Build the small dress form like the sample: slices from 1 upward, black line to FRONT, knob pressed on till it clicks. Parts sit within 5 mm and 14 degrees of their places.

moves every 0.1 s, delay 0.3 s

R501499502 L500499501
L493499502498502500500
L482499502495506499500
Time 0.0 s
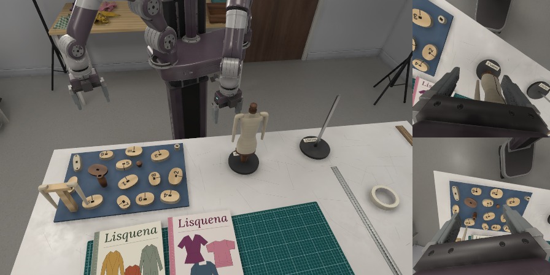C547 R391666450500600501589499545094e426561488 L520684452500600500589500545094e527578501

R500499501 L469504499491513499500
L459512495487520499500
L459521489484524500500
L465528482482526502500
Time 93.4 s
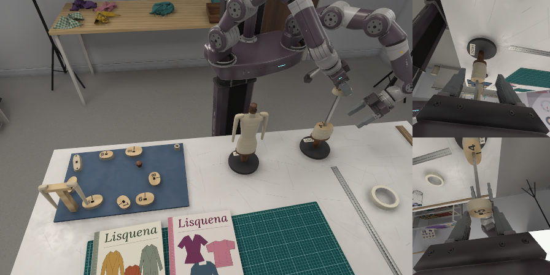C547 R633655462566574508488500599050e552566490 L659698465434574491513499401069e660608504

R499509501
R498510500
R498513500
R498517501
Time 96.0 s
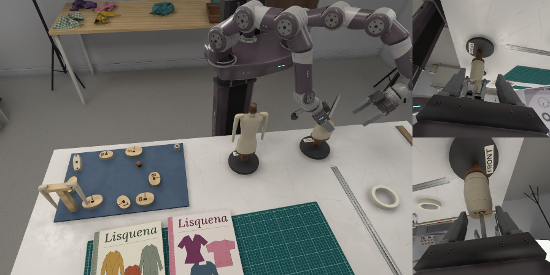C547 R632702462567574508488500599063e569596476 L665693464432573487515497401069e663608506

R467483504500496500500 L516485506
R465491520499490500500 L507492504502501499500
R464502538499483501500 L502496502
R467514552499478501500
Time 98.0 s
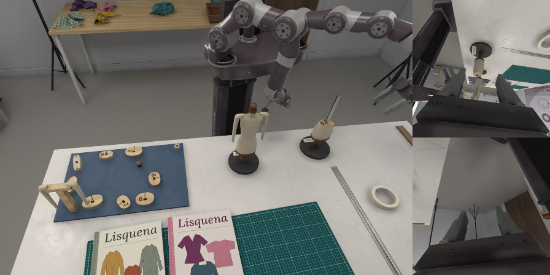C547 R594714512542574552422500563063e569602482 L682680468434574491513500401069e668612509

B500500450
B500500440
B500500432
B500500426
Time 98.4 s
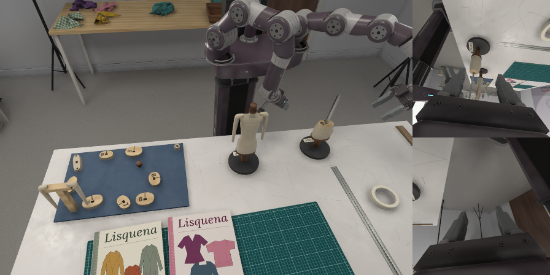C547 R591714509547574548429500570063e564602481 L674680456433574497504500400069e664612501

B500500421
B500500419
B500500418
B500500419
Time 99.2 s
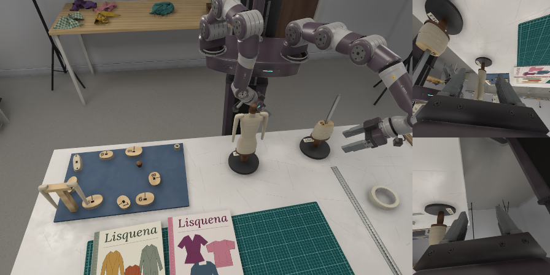C547 R569714497563574524465500594063e534602483 L623681415438574526461500408069e634612460

B500500450
B500500460
B500500471
B500500482
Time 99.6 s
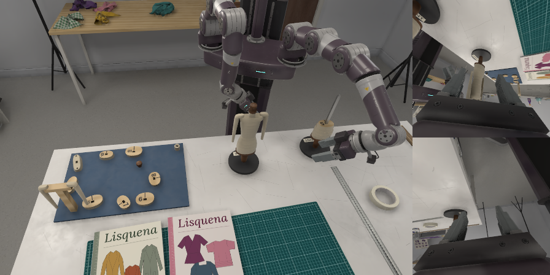C547 R559714495566574511483500599063e521602488 L596680404445574537445500417069e615612446

B500499494
B502496500
B505490501
B508484500
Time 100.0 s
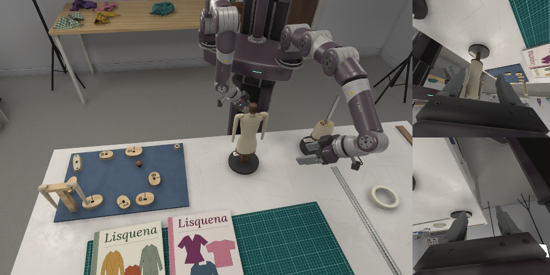C547 R555714495567574507491500600063e516602492 L585680402447575541439500421069e605612441

B511478500
B515472500
B518466500
B520461500
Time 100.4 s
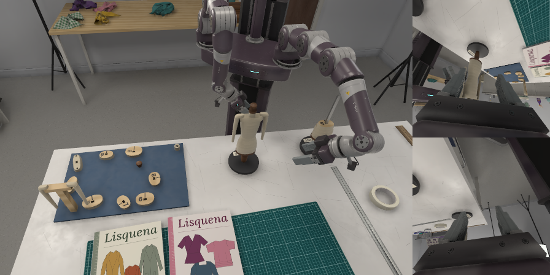C547 R550714495567574507490500600063e511602491 L580681402447574541439500421069e601612441

B522457500
B524452500
B527447500
B529444500
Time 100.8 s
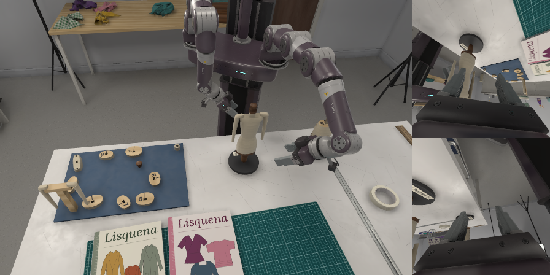C547 R534714494567574507490500600063e496602490 L564681400447574541439500421069e586612440

B530441500
R499500501 B531438499
B533435499
B534433500
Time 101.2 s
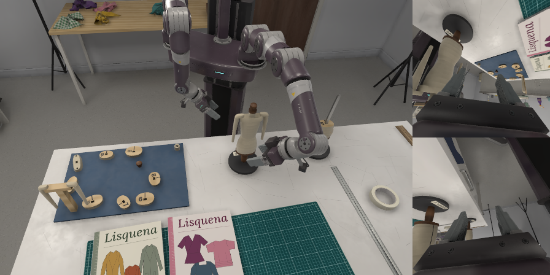C547 R509714493567574507490500600063e472602489 L539680399447574541439500421069e562612439

B534432500
B534433500
B535432500
B535432500
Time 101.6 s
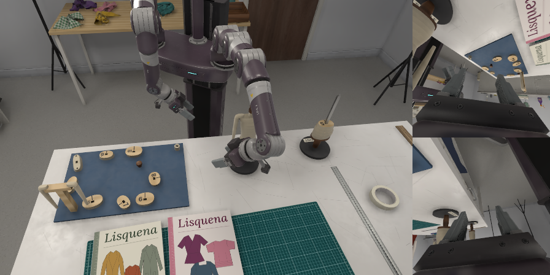C547 R478714491567574507490500600063e443602488 L508680398447574541439500421069e532612437

B535433500
B534434500
B532436500
B531439499
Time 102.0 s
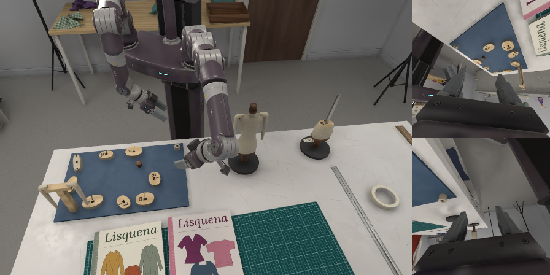C547 R447714490567574507490500600063e411602486 L477681396447574541439500421069e500612435

B530442499
B528446500
B525450500
B523454500
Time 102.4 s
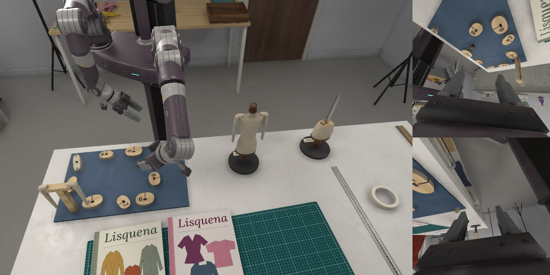C547 R417714488567574506491500600063e381602485 L447680394447575541438500421069e470612434

R501499502 B521458500
B519464500
B516470500
B513475500
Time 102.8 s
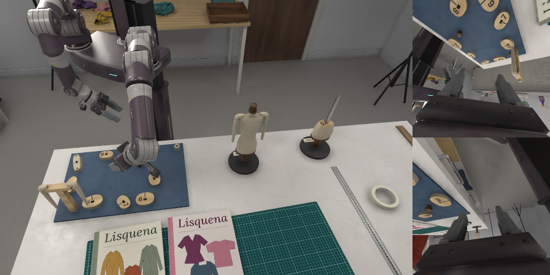C547 R394714487567574506491500600063e357602483 L424680393447574541438500421069e446612433

B509481500
B506487500
B503493500
hold
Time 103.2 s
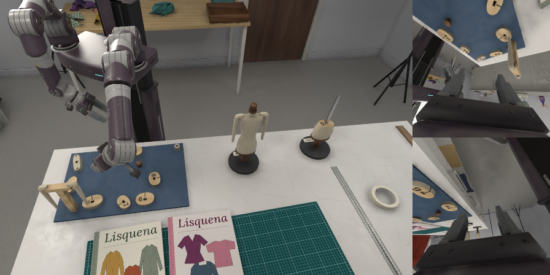C547 R380714486567574506491500600063e343602483 L410681392448575541438500421069e432612432

hold
hold
hold
hold
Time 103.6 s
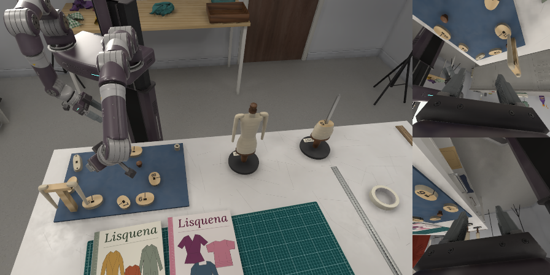C547 R378714486567574506491500600063e338602483 L407680393447575541438500421069e427612432

hold
hold
hold
R501503492 L499502501500494501492
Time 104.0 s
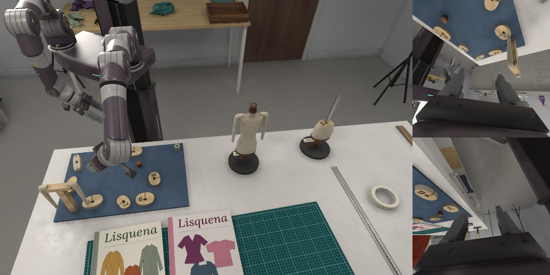C547 R378714486567574506491500600063e338602482 L408681392447574541439500421069e427612432

R501507481 L497507499500488502500
R502512467500499500500 L496512497499480503500
R502515456 L495515495499474504500
R503518449500499500500 L496518495499469504500
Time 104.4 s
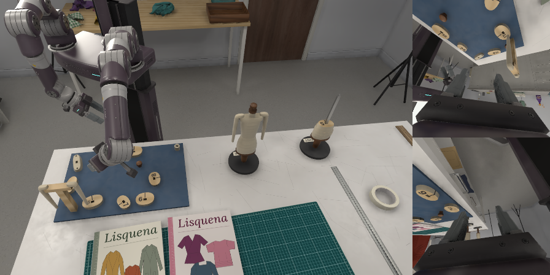C547 R378715484567574507490500600063e338602482 L407681392444574538443500418061e428611432

R503519446 L497519494499467504500
R503518447499500500500 L498518494500467504500
R503516452 L498517494500467504500
R502513464499500501500 L499517494500467504500
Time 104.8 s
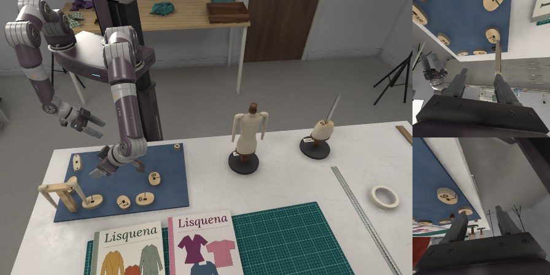C547 R379722465567574509489499599063e338610476 L405689390430571514477496403061e432607435

R502509477 L500517495501467503500
R501504489 L502518495502467502500
R500501497 L503518495503468501500
L503517496504468500500
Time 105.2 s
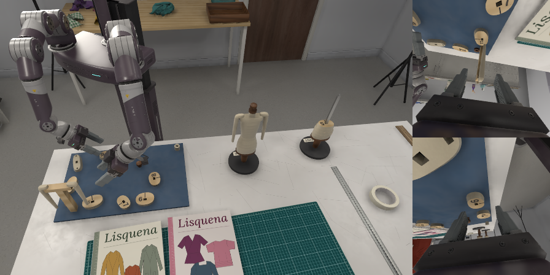C547 R381729447566574509488499599063e338622471 L405697386428566479525497403061e435603438

R499499501499500500500 L503517496505467500500
L504517496506467500500
L504517496506467499500
L504517496505467498500
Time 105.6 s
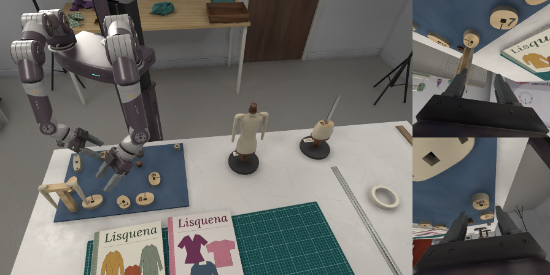C547 R381730445566574508488499599063e338624470 L406704384443567452566502425061e433603440

L505517498504468498500
L505516499503468497500
L506515500502467497500
L506514502502467496500
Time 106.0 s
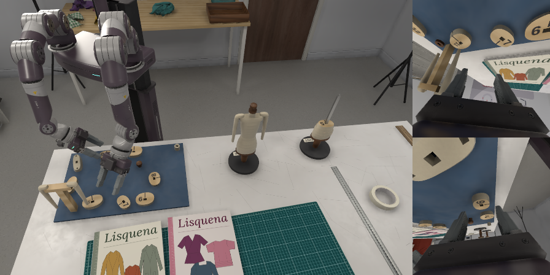C547 R381730445566575508488500599063e338624470 L408712382470572437593507463061e425604440

L506514505501468496500
L506514506500468496500
L506514508500467497500
L505513508499468498500
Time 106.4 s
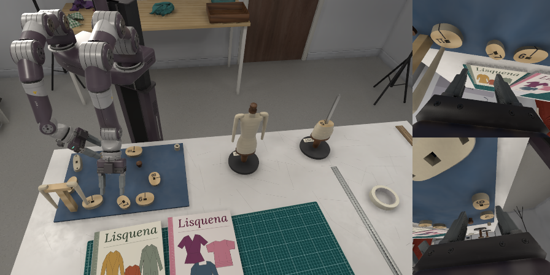C547 R381730445566575508488500599063e338624470 L411719383503575434600504508061e412609440

L503512508499470498500
L502509506499477498500
L501506505499485499500
L501502503499492499500
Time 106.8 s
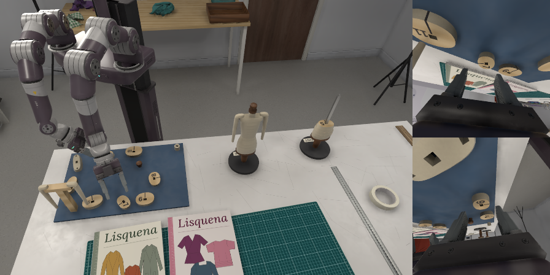C547 R381730445566575508488500599063e338624470 L414726386533575443586501552061e400615438

hold
hold
L499499501500500500500
L499499501
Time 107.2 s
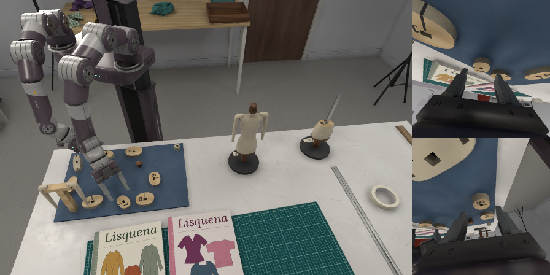C547 R381730445566575508488500599063e338624470 L415729388545575451574500567061e394620437

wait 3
L500498501
L500498500
hold
L500499501
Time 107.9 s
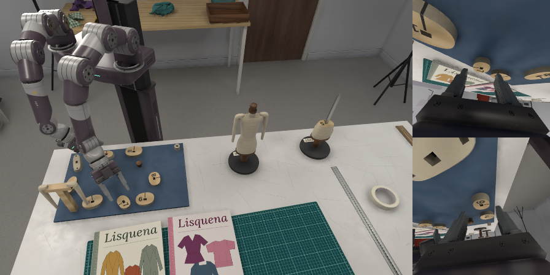C547 R381730445566575508488500599063e338624470 L415729388545575451574500567061e394620437

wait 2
R507507503 L505507496499500500500
R514515505500500499495 L509515491499500500495
R517520505 L511519489
R514518503500500500495 L509518490500500500495
